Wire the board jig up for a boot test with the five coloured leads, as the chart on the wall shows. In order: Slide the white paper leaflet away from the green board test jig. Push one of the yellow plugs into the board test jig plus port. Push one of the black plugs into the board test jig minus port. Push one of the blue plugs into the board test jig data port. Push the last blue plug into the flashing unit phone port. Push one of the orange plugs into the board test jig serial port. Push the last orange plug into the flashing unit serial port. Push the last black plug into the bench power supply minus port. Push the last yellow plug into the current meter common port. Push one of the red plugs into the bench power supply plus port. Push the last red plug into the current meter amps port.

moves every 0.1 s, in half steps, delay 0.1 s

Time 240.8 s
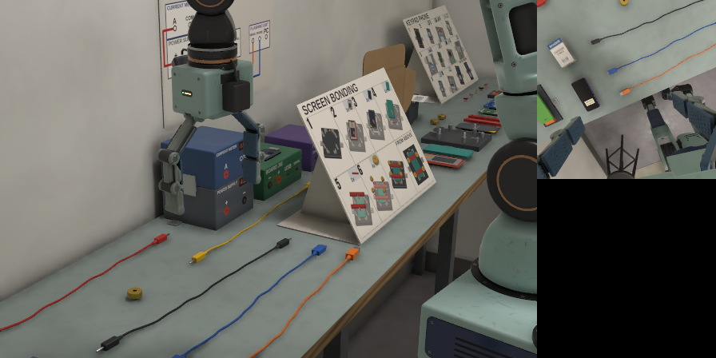C520 R483601507499600500563501578138e566502508

hold
B500499500
B502496501
B503492503
B505488504
B506484505
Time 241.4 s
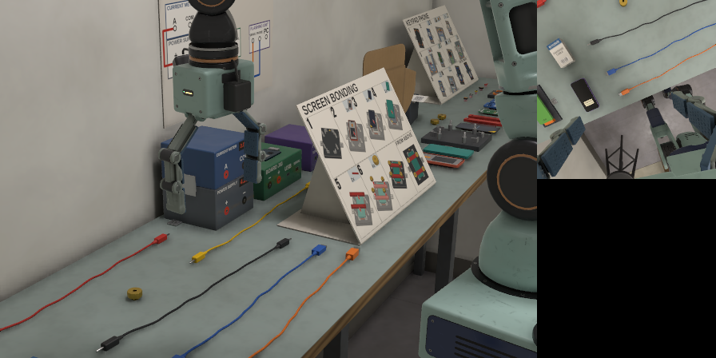C520 R483601508499600500562500578138e567502511

B508481506
B509478507
B510475508
B511472509
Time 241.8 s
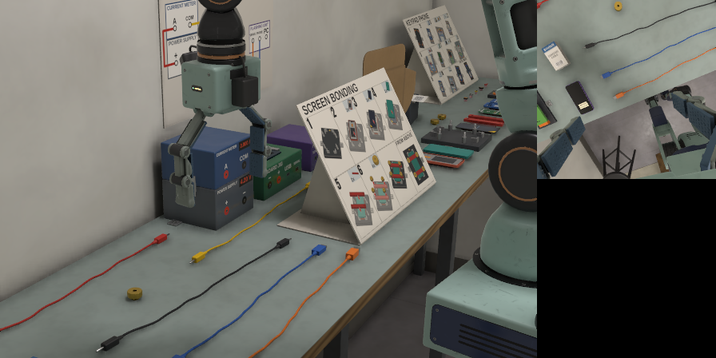C520 R486601515499600500561500579138e570502520

B512469509
B513467510
B514466511
B514464511
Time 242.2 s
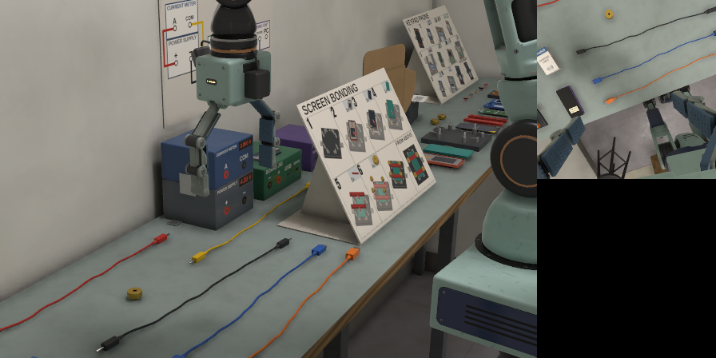C520 R490601527499600500559500581138e573502534

B515463511
B515462512
B515462512
B515463512
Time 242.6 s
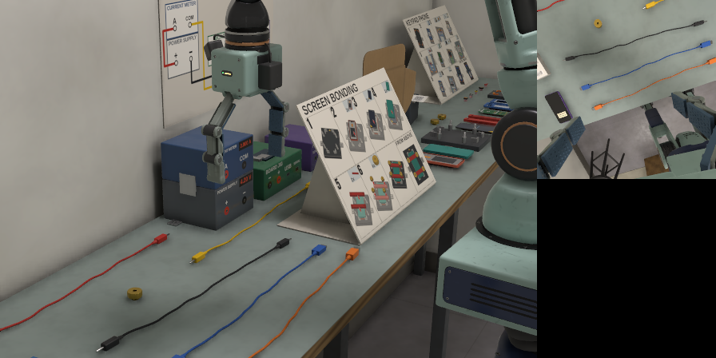C520 R494601540499600500556500583138e577502550

B515464512
B514465511
B514465511
B513467510
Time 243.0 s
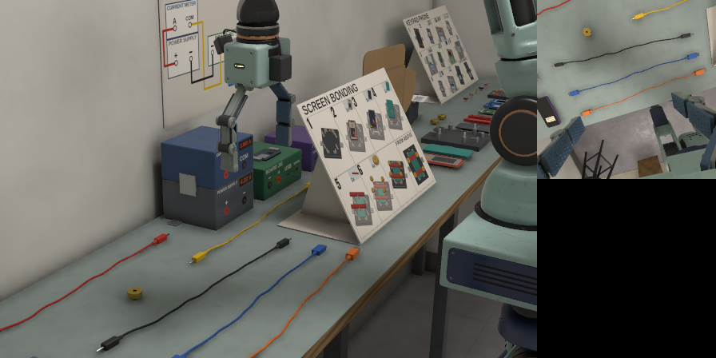C520 R497601553499600500553500585138e580502566

B512470509
B511473509
B510475508
B509478507
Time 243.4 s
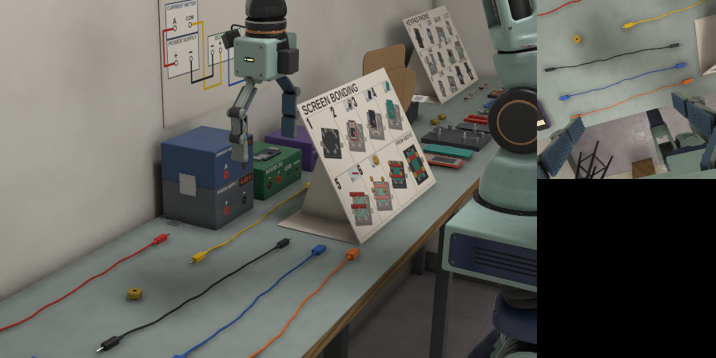C520 R499601563499600500550501587138e582502578

B507481506
B506484505
B504488503
B503492502
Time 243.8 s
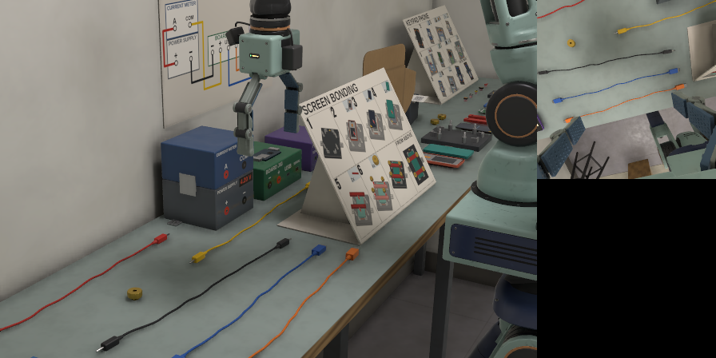C520 R501601570499600500549501587138e583502586

hold
hold
R501500502
R503498513
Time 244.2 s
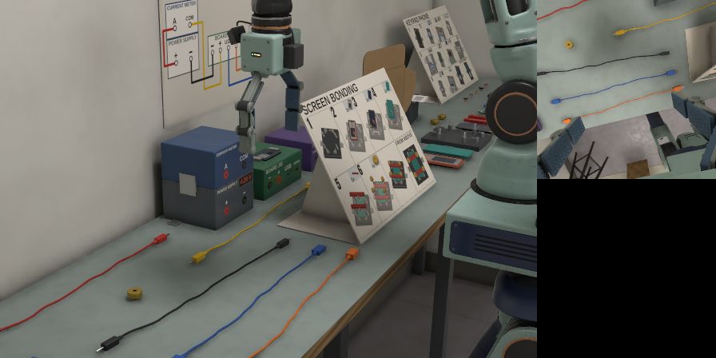C520 R501601571499600500548501587138e583502586

R508496529
R516494556
R522490579
R525488593
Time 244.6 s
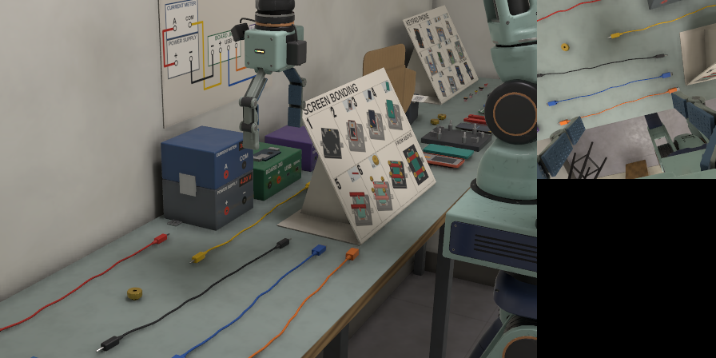C520 R503600580499600500548501587138e588500586

R527488599
R528488600
R526486597
R525488593
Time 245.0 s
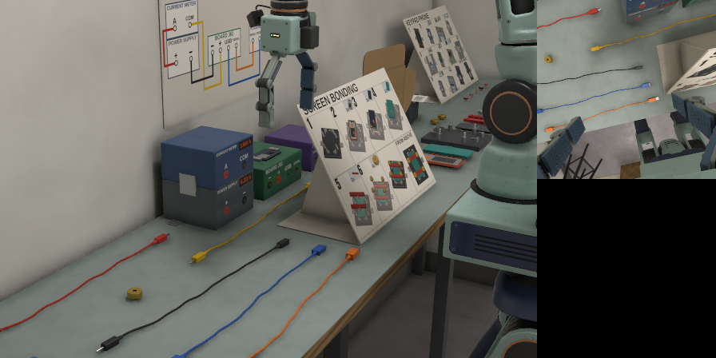C520 R509597602499600499548501588138e592499587

R521490585
R517492563
R511496540
R509496534
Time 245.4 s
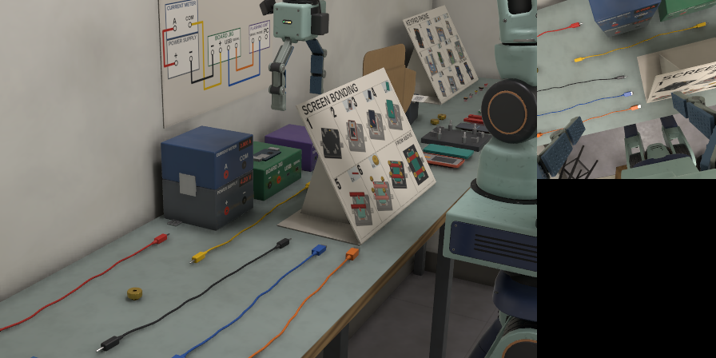C520 R514595618499600499548501588138e593500589

R511494543503504500494
R518492565507512502500
R524490583512522506483
R523490581521534507500
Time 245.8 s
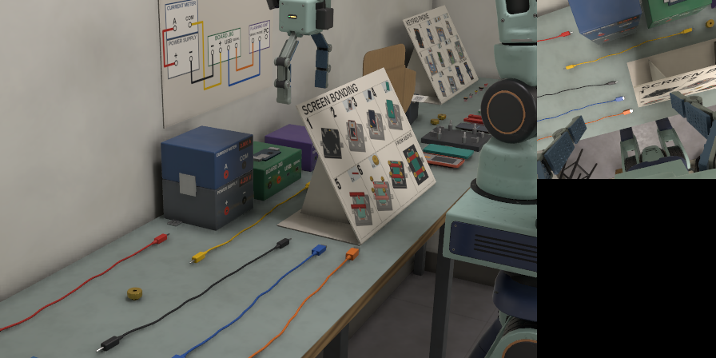C520 R517594630498600503554498584130e594499589

R520492568526542507483
R514492553529546505500
R511494540530546502483
R508498532530546499500
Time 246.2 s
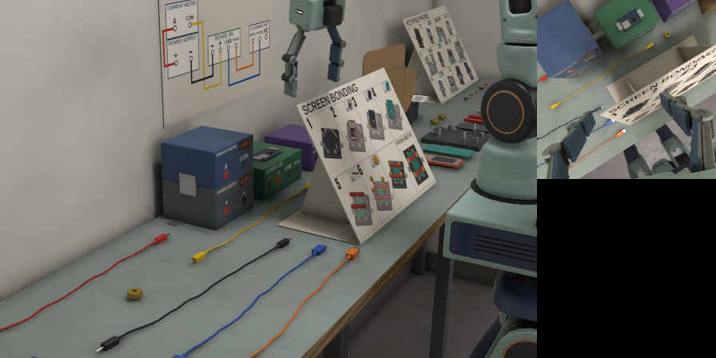C520 R521592645498597523578487561108e596499587

R507498528530546496483
R504498528531546494500
R502496529532544492482
R501498530530544489500
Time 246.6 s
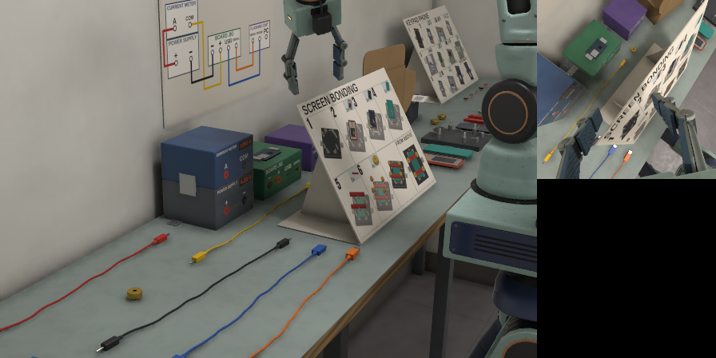C520 R523592651513590542593475527085e590500591

R502498532527546486481
R503500533526546482500
R503500533524544479481e416542551
R503500536523544477500
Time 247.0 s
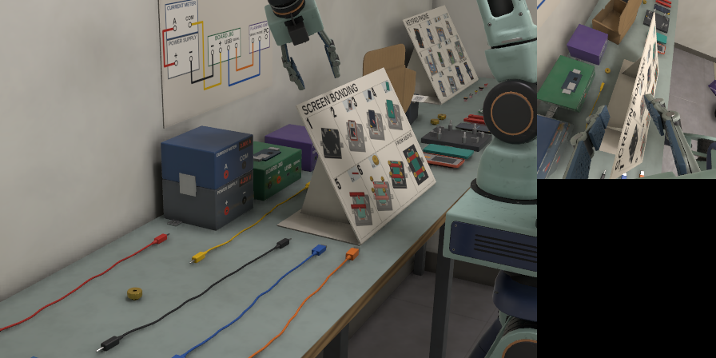C520 R523591658539577550592462488061e573507600

R507504541519542475487
R522520541512534480500
R538532541507522487500
R539530533504512492500
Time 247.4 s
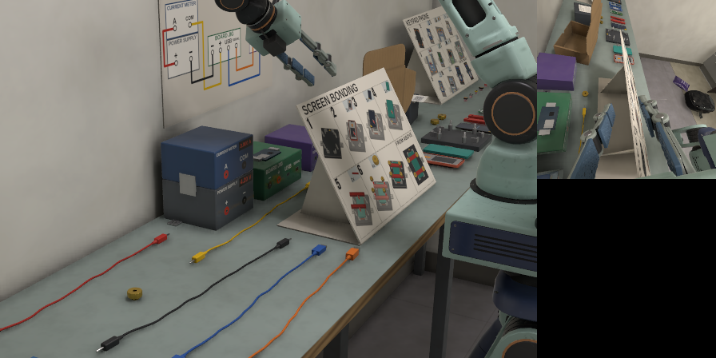C520 R527594667564563544577451458044e559518609

R525524519
R512512509
hold
hold
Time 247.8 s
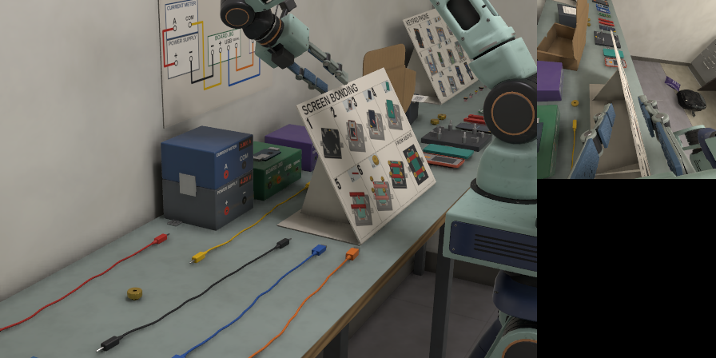C520 R532598670567561542574450455044e559518611

hold
R505506503
R513512507
R520518512
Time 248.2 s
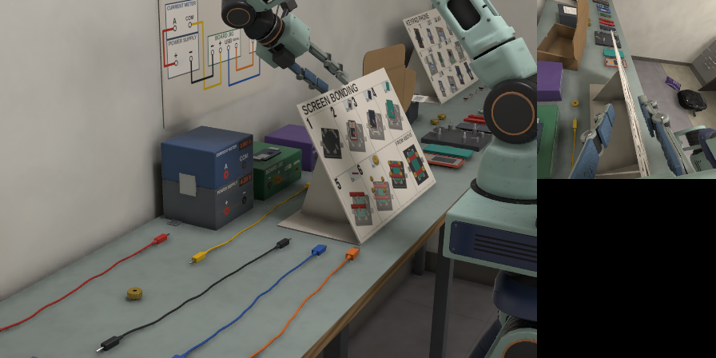C520 R532599671567561543574450456044e560518611

R524522517
R520520515
R516514510
hold
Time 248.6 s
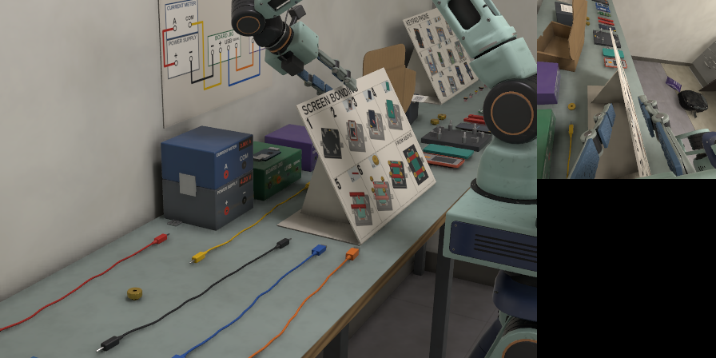C520 R537603674567561543574450456044e561518612

R503500500500500500460
R500500500500500500460
R500500500500500500460
R500500500500500500466
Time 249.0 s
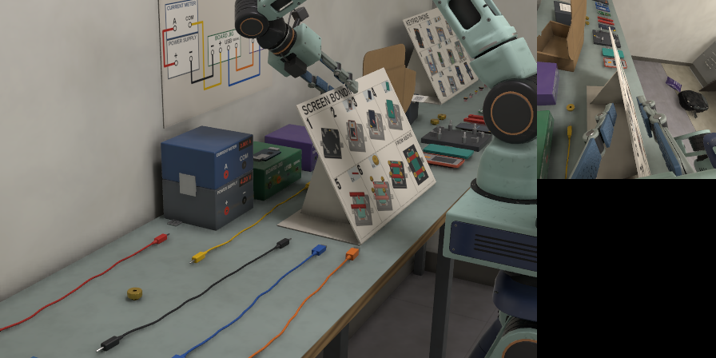C520 R538603674567561543574450456028e561518612

hold
hold
hold
hold
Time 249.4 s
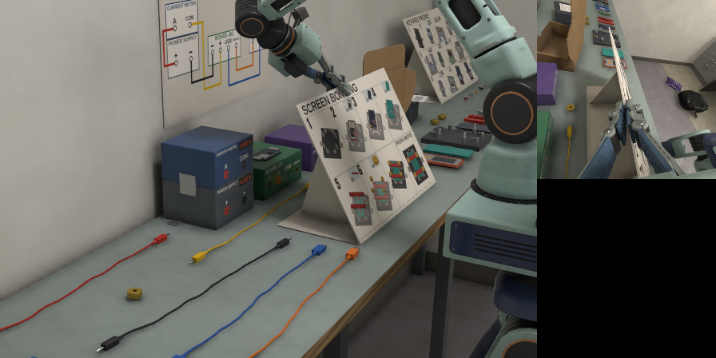C520 R538603674567561543574450456002e561518612

hold
R508502497
R516502495
R525502493500498500500
